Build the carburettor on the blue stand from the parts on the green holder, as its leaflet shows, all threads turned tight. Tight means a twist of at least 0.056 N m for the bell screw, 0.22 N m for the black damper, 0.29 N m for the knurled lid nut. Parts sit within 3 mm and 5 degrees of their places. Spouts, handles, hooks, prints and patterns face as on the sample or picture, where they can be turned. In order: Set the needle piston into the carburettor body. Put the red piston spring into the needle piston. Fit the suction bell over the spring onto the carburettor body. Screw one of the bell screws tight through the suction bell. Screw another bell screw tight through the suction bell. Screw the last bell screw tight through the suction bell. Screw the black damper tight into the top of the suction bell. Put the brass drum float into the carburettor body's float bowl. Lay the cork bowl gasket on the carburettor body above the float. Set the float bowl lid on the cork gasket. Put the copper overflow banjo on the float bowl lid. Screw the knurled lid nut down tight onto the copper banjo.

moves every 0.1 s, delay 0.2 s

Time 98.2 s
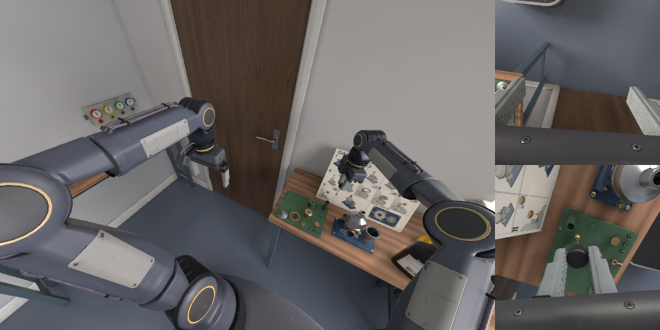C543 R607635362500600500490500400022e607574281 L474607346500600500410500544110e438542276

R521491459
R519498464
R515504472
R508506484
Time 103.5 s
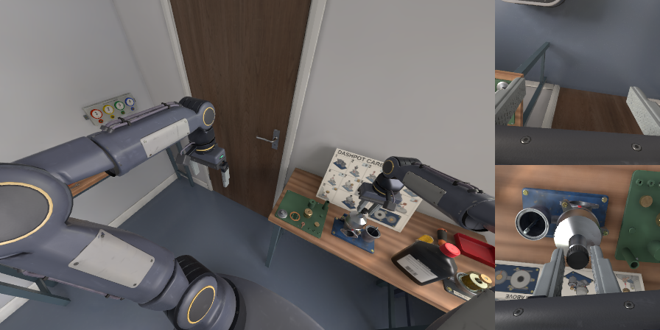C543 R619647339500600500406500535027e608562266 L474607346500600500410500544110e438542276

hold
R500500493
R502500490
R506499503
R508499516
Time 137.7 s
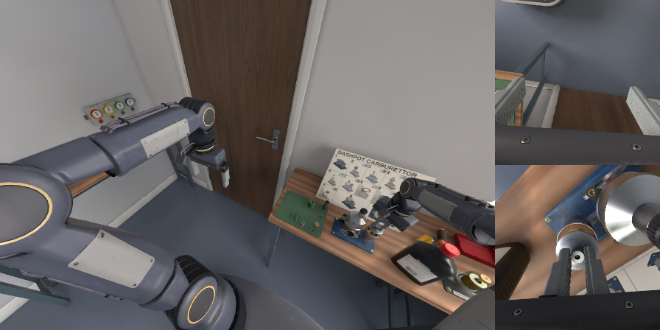C543 R635662330500600500458500591014e612565265 L474607346500600500410500544110e438542276

R500505499
R499504500
R499504499
R500505499
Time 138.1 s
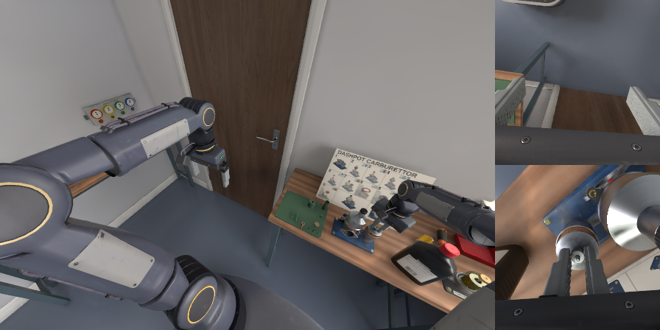C543 R635664330500600500458500591014e612566266 L474607346500600500410500544110e438542276

R500505499
R500505499
R499503499
hold
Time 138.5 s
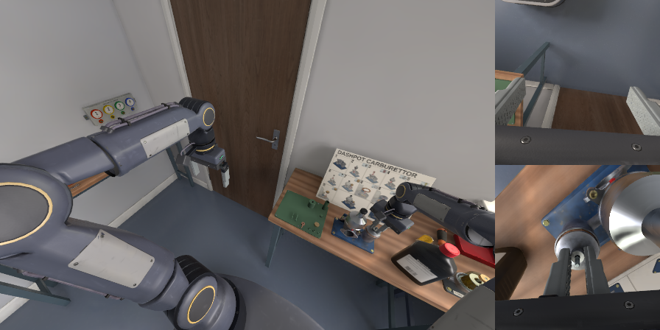C543 R635666330500600500458500591014e612567267 L474607346500600500410500544110e438542276

R499499499
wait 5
R500499500500500500512
hold
hold
hold
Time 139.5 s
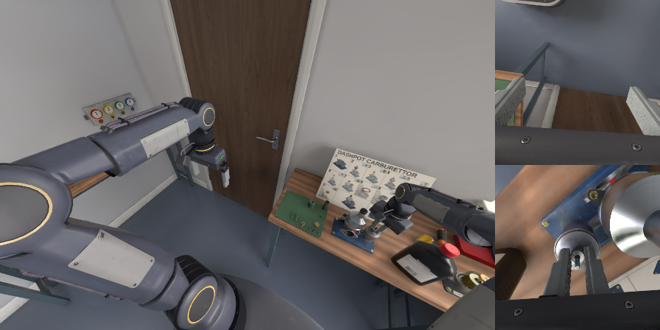C543 R635667330500600500458500591014e612567267 L474607346500600500410500544110e438542276

hold
hold
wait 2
R499486498
R497474495500498500496
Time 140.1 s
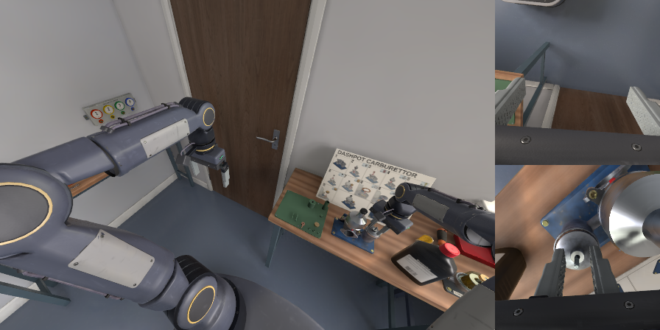C543 R635667330500600500458500591026e612567267 L474607346500600500410500544110e438542276

R489475482500492500500
R479485469500487500500
R468498473500484500500
R459509485500483500500
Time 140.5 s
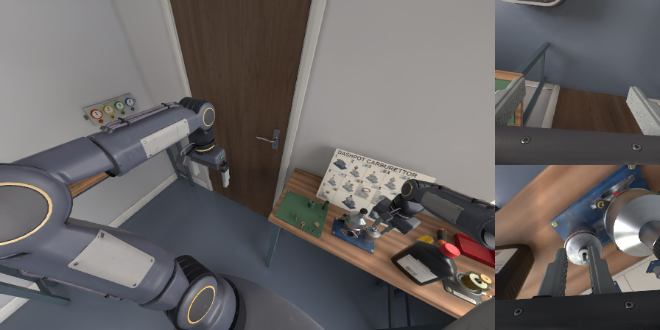C543 R630658323500600500449500586022e609559259 L474607346500600500410500544110e438542276

R454514501500483500500
R455515513500484500500
R455516520500484500500
R457516524500484500500
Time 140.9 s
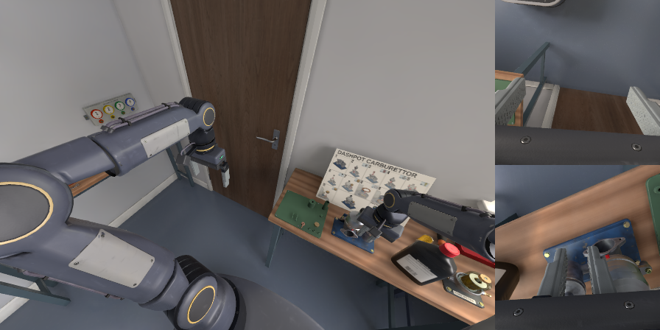C543 R612663322500600500428500570022e606556260 L474607346500600500410500544110e438542277

R459516525500483500500
R459516526500483500500e492517531
R460515526500484500500
R460515526500484500500
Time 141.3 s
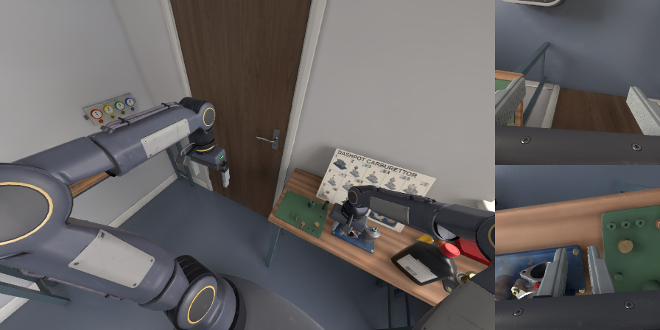C543 R593670333500600500413500550022e602562273 L474607346500600500410500544110e438542276

R461516526501484500500
R462518524501484500500
R471518518500487501500
R482516512500491501500
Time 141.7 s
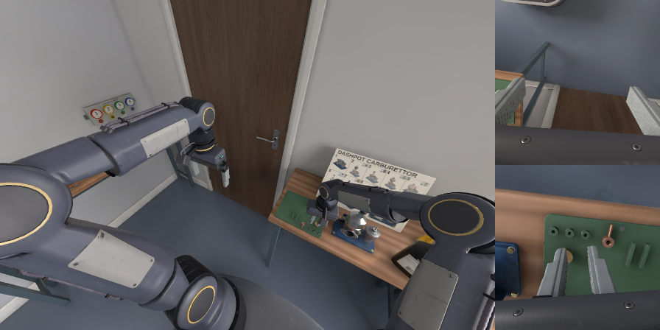C543 R576678345501600500404501527022e595570287 L474607346500600500410500544110e438542276

R492509505501495500500
hold
hold
hold
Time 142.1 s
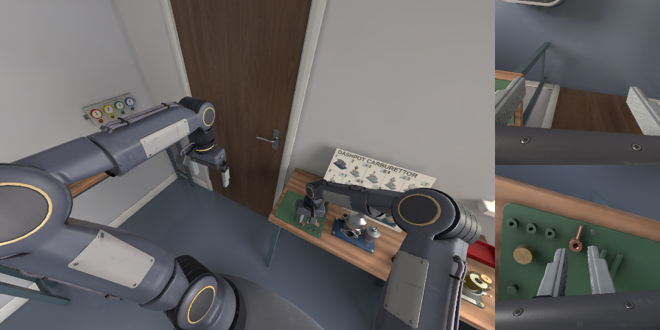C543 R571683348500600500402500518022e593574291 L474607346500600500410500544110e438542276

hold
hold
R501499499
R502499499
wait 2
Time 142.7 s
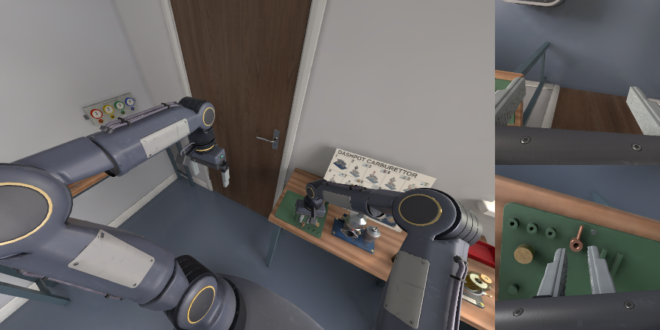C543 R571682348500600500402500518022e593574291 L474607346500600500410500544110e438542276

hold
R500503499
R499507499
R500510499
R500511498
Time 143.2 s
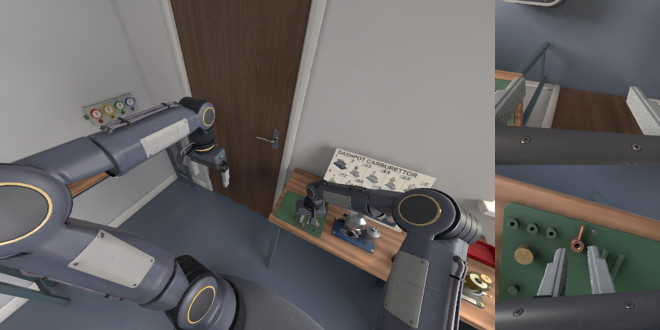C543 R571684348500600500402500518022e593575292 L474607346500600500410500544110e438542276

R500507498
R500502499
hold
R500499499500500500490
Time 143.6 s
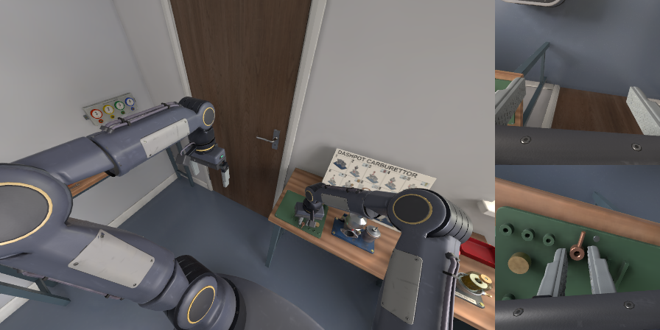C543 R571687348500600500402500518022e593577293 L474607346500600500410500544110e438542276

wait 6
R500499499500500500496
hold
hold
R500496499
R502490498
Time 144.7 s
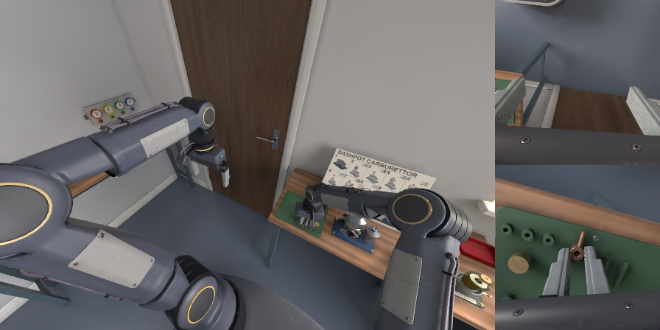C543 R571687348500600500402500518014e593577293 L474607346500600500410500544110e438542276

R509478493
R518468487
R529467480e520479471
R536474475
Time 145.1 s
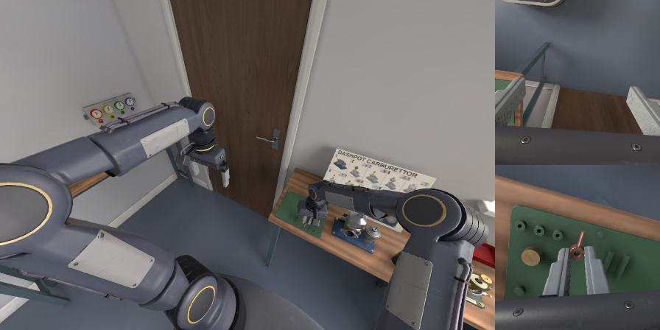C543 R575678345500600501402500518014e595571287 L474607346500600500410500544110e438542276

R541479473500499500500
R543482472
R542484471
R543484471499499500500
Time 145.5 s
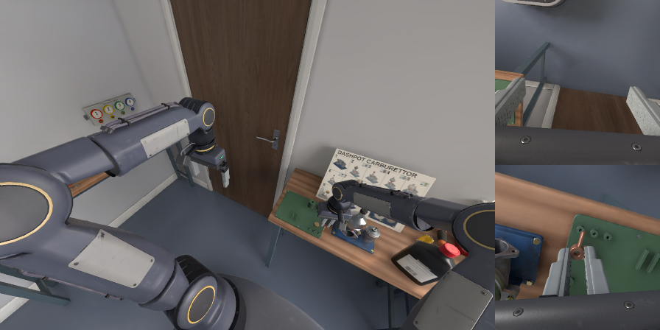C543 R592669335500600501402500517014e604563272 L474607346500600500410500544110e438542276

R543484474
R544483476
R545483480
R546484486
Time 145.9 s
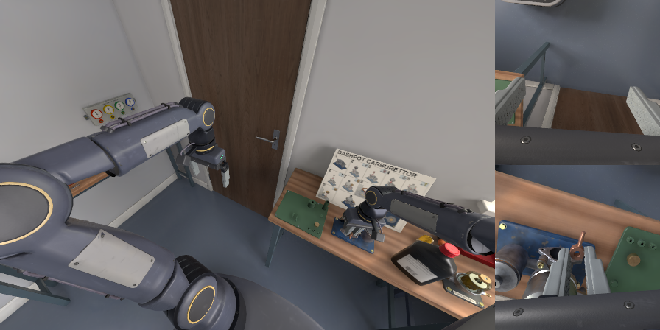C543 R612662323500600500401500516014e610559258 L474607346500600500410500544110e438542277

R544486503500499500500
R539490520e514517511
R527501526e512522520
R518508524e508521521
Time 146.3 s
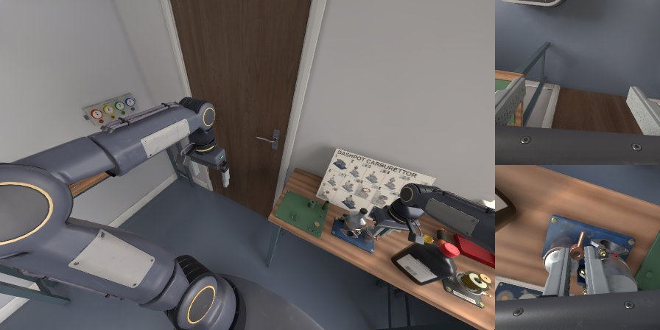C543 R631656324499600500401499515014e614562256 L474607346500600500410500544110e438542277

R508507514
R502503504
hold
hold
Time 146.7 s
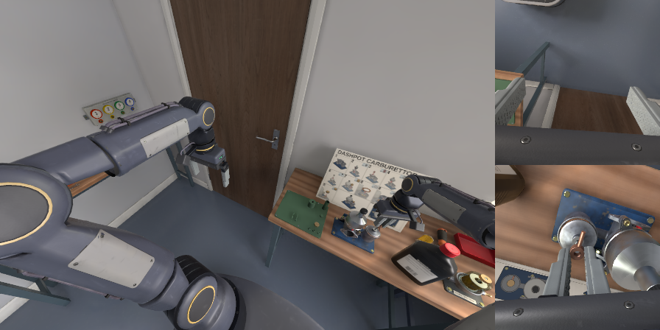C543 R636659331500600500401500515014e617567262 L474607346500600500410500544110e438542276

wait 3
R499499500
R498499500
hold
hold
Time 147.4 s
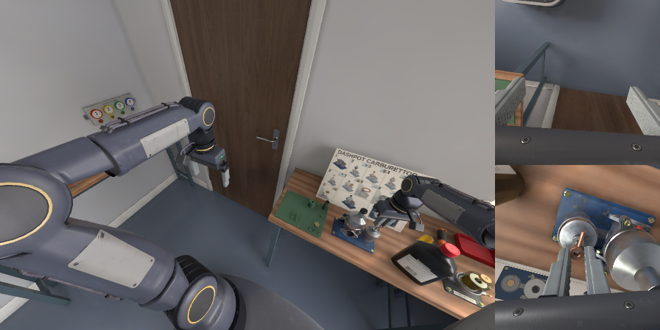C543 R635659331500600500401500515014e617567262 L474607346500600500410500544110e438542276

hold
R500500499
R500502499
R500504498
R500504498
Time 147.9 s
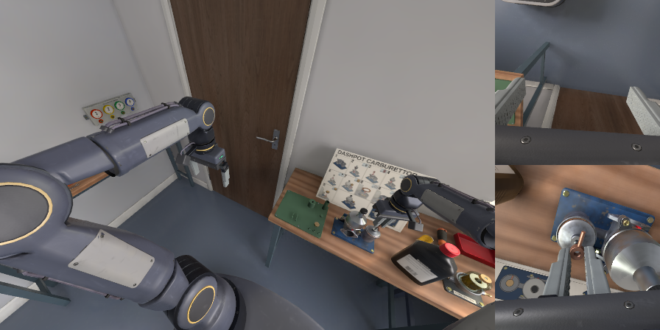C543 R635659331500600500401500515014e617567262 L474607346500600500410500544110e438542276

R500504499
R499505499
R499505499
R499505499
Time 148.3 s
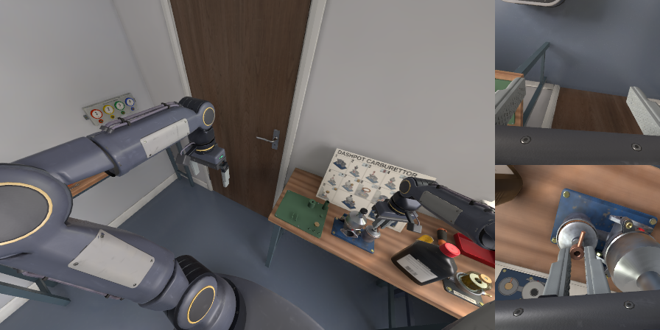C543 R635661331500600500401500515014e617568263 L474607346500600500410500544110e438542276

R499505499
R499505499
R500505499
R500504499
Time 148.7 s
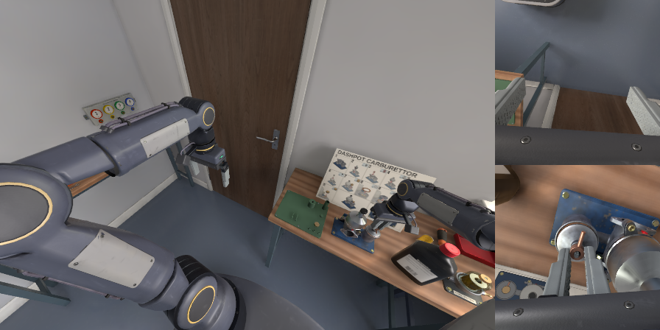C543 R635664331500600500401500515014e617569263 L474607346500600500410500544110e438542276

R499502499
R500499499
hold
hold
hold
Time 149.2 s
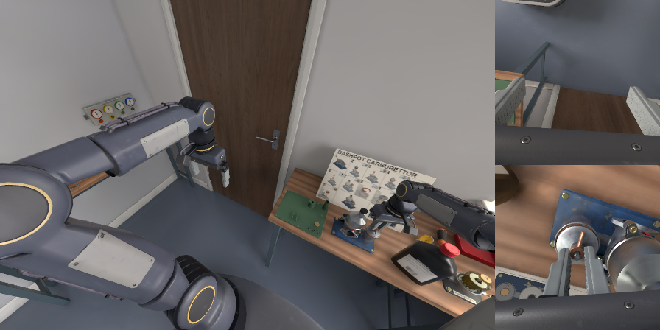C543 R635665331500600500401500515014e618570263 L474607346500600500410500544110e438542276

hold
hold
R499499499500500500510
R499499500500500500508
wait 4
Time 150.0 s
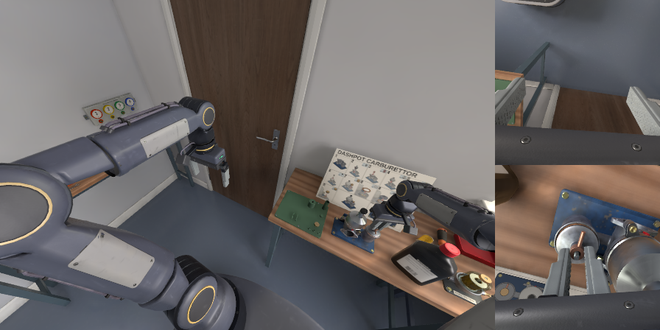C543 R635665331500600500401500515020e618570264 L474607346500600500410500544110e438542276

hold
hold
R500491499
R497481498
R485475493500497500500
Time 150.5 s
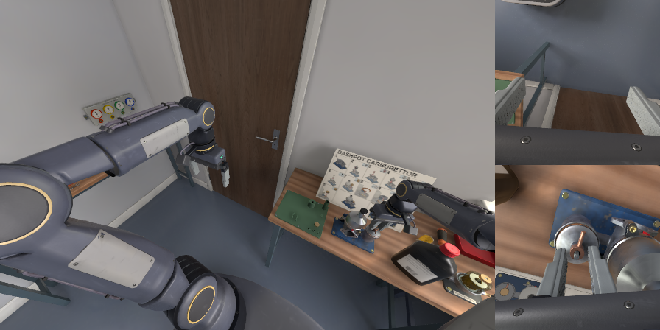C543 R635664331500600500401500515022e617569263 L474607346500600500410500544110e438542276

R471476488500494500500
R460488484500494499500
R453501483500494500500
R451510488500494500500
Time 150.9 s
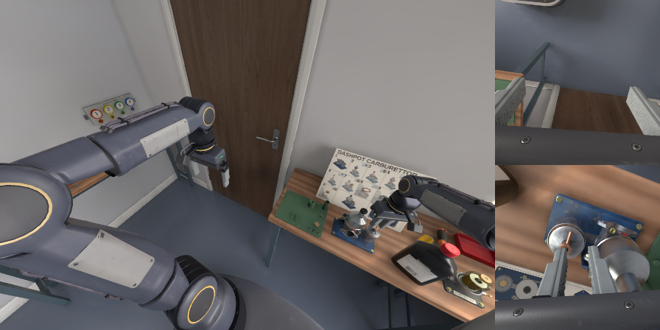C543 R627655328500600500401500510022e612561258 L474607346500600500410500544110e438542276

R451513497500493500512
R453514511500493500500
R457515523500494501500
R465515532500494501500
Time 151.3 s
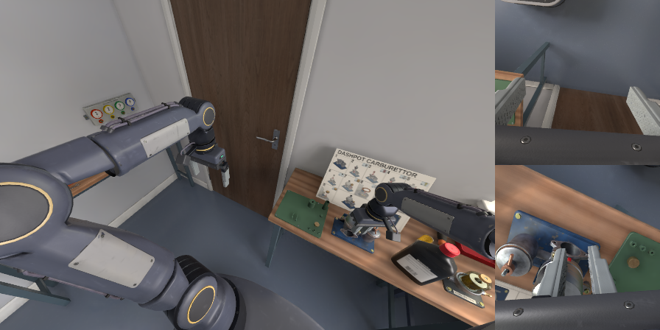C543 R606660325501600500400501500023e607558261 L474607346500600500410500544110e438542277

R469518536500493500500
R475526533500494500500e494527538
R480533527501494500500
R488532516501495500500
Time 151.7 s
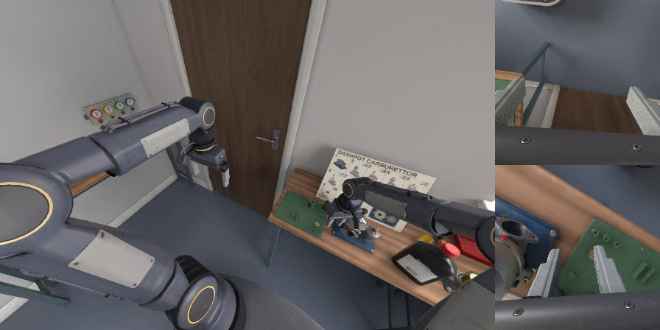C543 R590667339500600500400500490034e604567277 L474607346500600500410500544110e438542276

R495526506501496500500
R499515501
hold
hold
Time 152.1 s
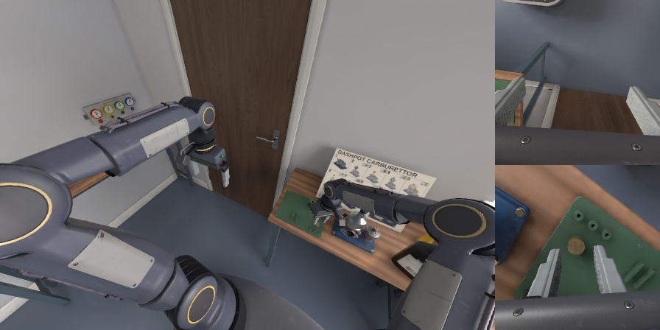C543 R586680345500600500401500484034e603575285 L474606346500600500410500544110e438542276

hold
hold
hold
R501499499
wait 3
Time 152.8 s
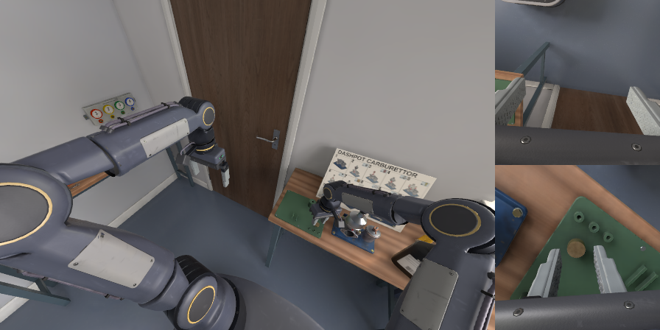C543 R586681345500600501401500484034e603575285 L474606346500600500410500544110e438542276

R501503500
R501508500
R500513499
R500515499
R500509499
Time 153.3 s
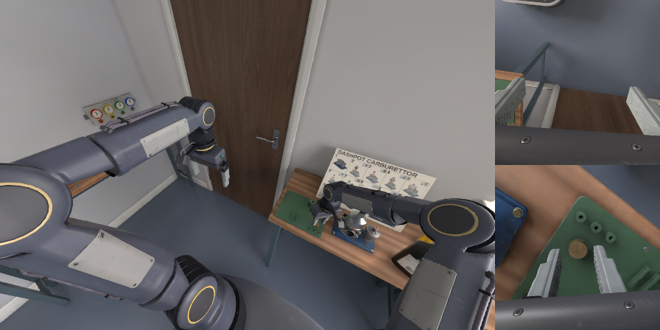C543 R586683346500600501401500484034e603577286 L474606346500600500410500544110e438542276

R500503499
hold
R500499499500500500483
hold
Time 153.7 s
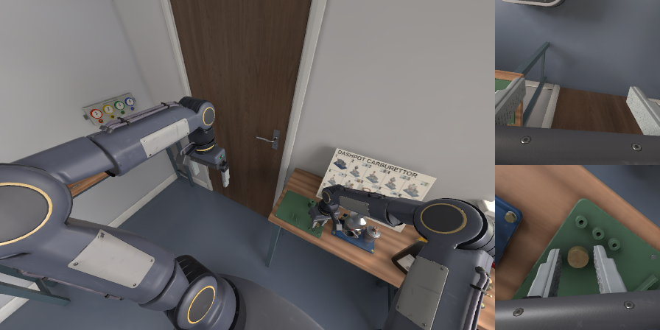C543 R586687346500600500401500484034e603578287 L474606346500600500410500544110e438542276

hold
hold
hold
hold
hold
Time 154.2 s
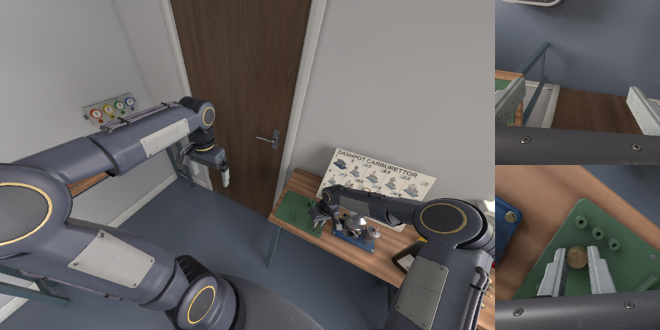C543 R586687346500600500401500484021e603578287 L474606346500600500410500544110e438542276

R500499499500500500495
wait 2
R500497499
R501493497500499500500
R505484488500493500500
R510477478500487500500
R514476469500483500500
R517480464500482500500
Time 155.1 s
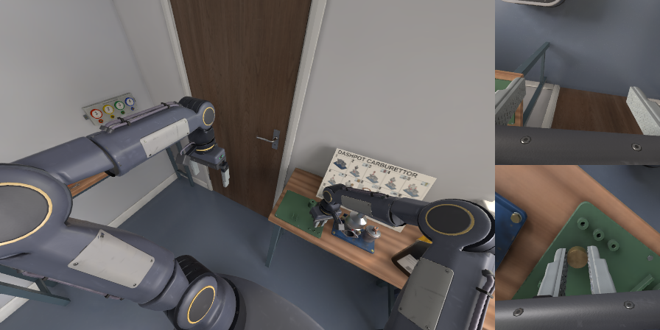C543 R588682342500600500403500477021e605573281 L474607346500600500410500544110e438542276

R518483463500483500500
R520483463499483500500
R524482467499482500500
R529481474500482500500e514492465
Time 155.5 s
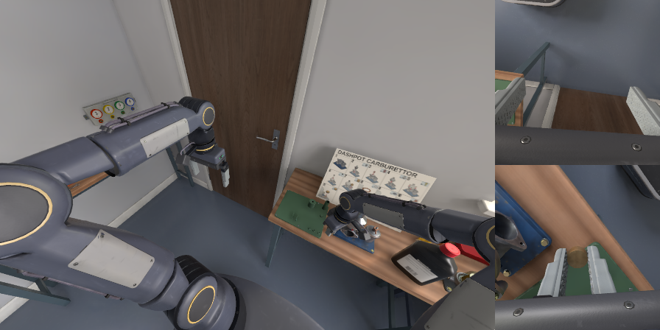C543 R595673327500600501412501452021e611564266 L474606346500600500410500544110e438542276

R534480485500482500500
R538480495500482500500
R538482506500483500500
R537484513499483500500
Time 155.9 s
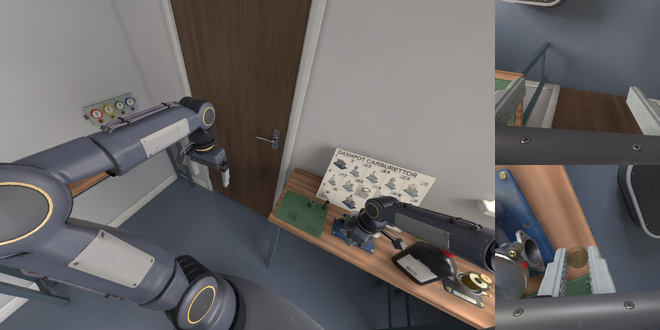C543 R609665318500600501429500430021e616562253 L474607346500600500410500544110e438542277

R538485518500482499500
R537487519500482499500
R532493518500484500500
R526500515501487500500
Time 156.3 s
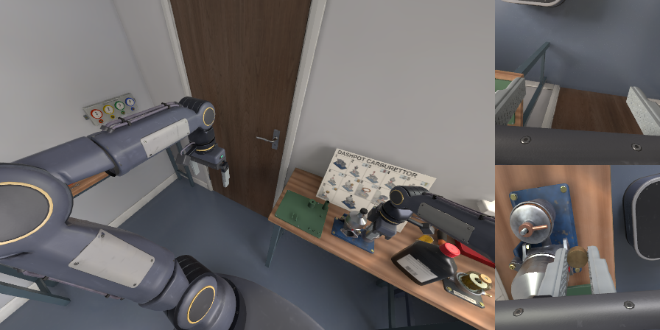C543 R626658324500600500450500413021e621567254 L474607346500600500410500544110e438542277

R515502508501492499500
R504501502
R500500499
R499500499500500500500
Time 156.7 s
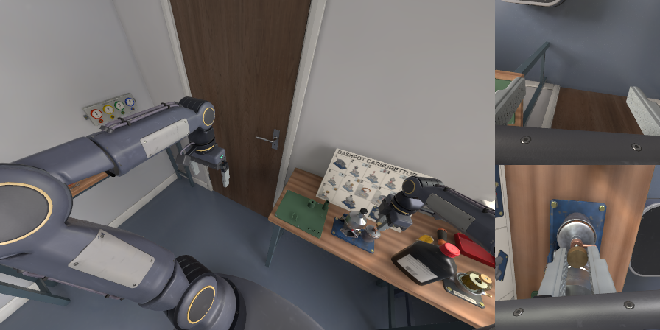C543 R635658330500600500465500406021e623572257 L474607346500600500410500544110e438542276

hold
hold
hold
hold
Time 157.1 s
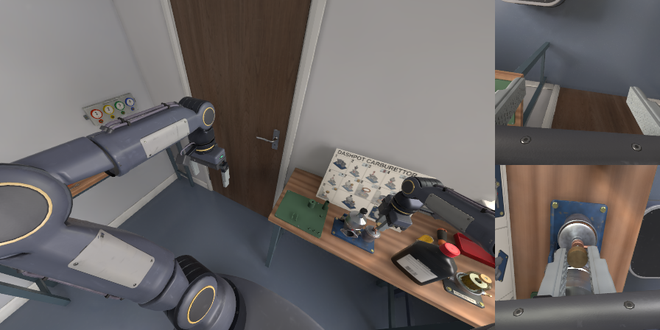C543 R635658330500600500465500406021e623572257 L474607346500600500410500544110e438542276

hold
R499499499
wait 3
R500500499
R500502499
R500504499
R499505499
R499505499
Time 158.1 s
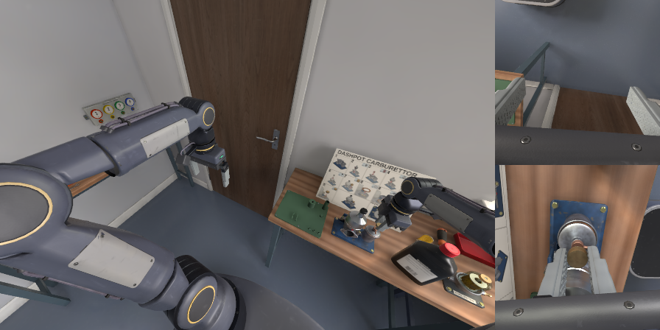C543 R635660330500600500465500406021e623572257 L474607346500600500410500544110e438542276

R500504499
R500503499
hold
R500499499
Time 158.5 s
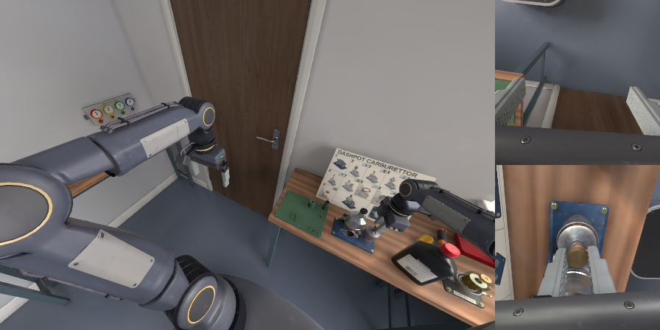C543 R635661330500600500465500406021e624573258 L474607346500600500410500544110e438542276

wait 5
R499499499500522500500
R499500499500544500500
R499500499500552500500
R499500499500550500500
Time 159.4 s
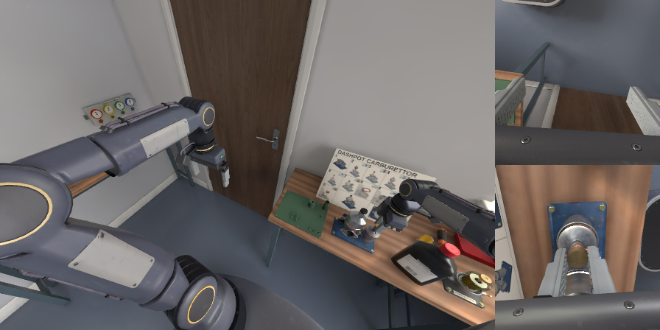C543 R635661330500600500436500423021e622571259 L474607346500600500410500544110e438542276

R499500499500552500500
R499500499500552500500
R499500499500551500500
R499500499500548500510e495497504
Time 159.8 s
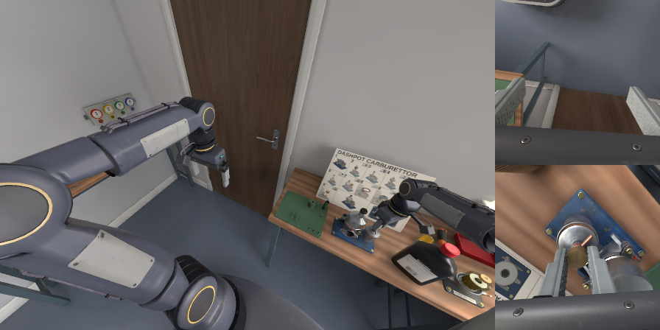C543 R635661330500600500401500490021e618568261 L474607346500600500410500544110e438542276

R499500499500530500505
R499500499500510500500
hold
hold
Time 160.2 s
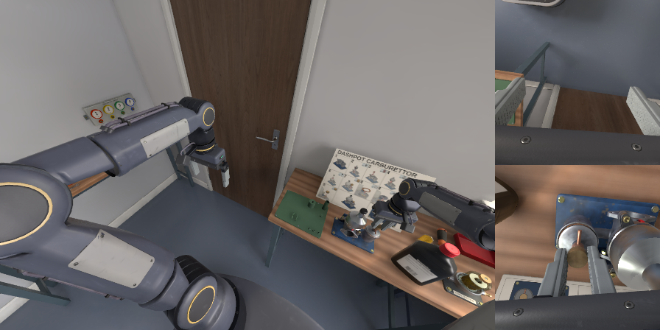C543 R635662330500600500406500535031e616567263 L474607346500600500410500544110e438542276

hold
hold
R500499499
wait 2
R500499493
R502499491
R505499503
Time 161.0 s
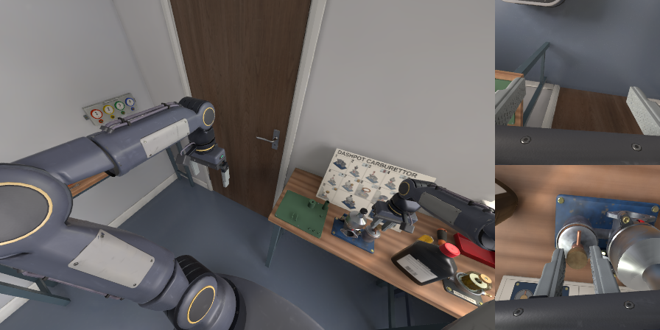C543 R635662330500600500406500535026e616567262 L474607346500600500410500544110e438542276

R508500515
R502500514
R494500504
R488499489
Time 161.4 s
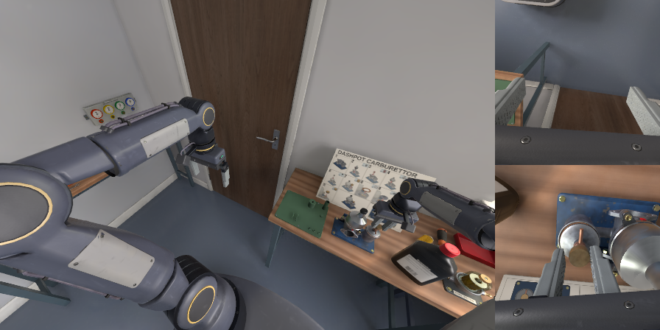C543 R637662332500600500406500535026e617569265 L474607346500600500410500544110e438542277

R489498479
R497498483
R507498495
R513499510
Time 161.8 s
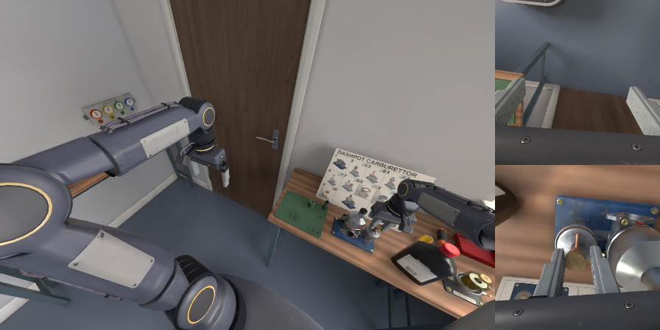C543 R633662327501600500406501535026e615565261 L474607346500600500410500544110e438542276

R511500520
R502500515
R491500503
R486500489
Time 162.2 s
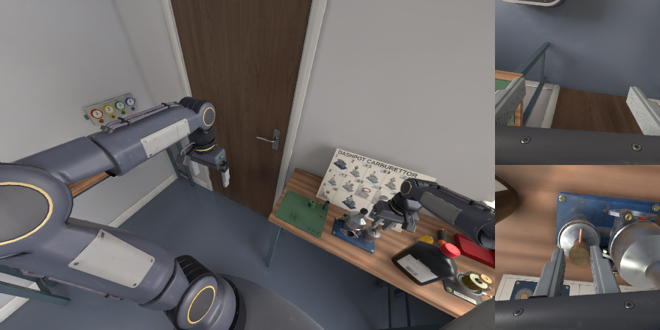C543 R637661332500600500406500535026e617569265 L474607346500600500410500544110e438542276

R488499479
R496499483
R507499494
R513499510
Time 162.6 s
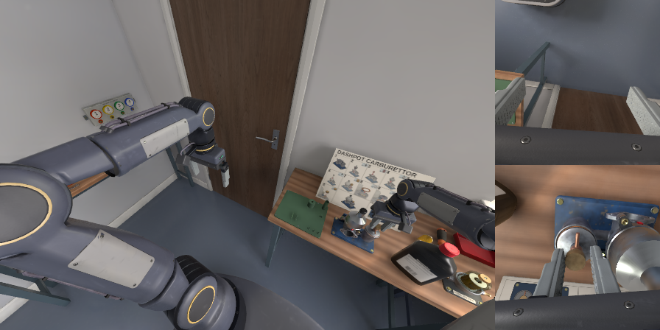C543 R633662327501600500406501535026e615565261 L474607346500600500410500544110e438542276

R511500520
R502500515
R492500504
R486499488
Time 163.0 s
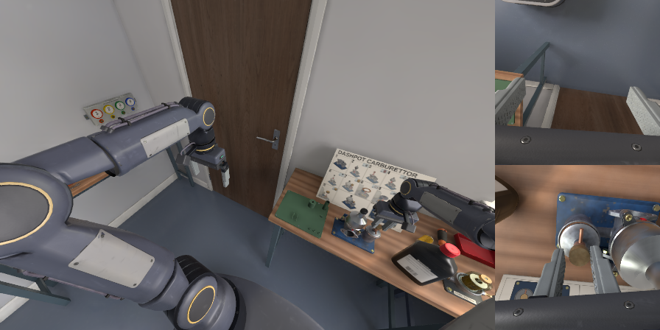C543 R637662332500600500406500535026e616569265 L474607346500600500410500544110e438542277

R488499479
R496499483
R507499495
R513499510
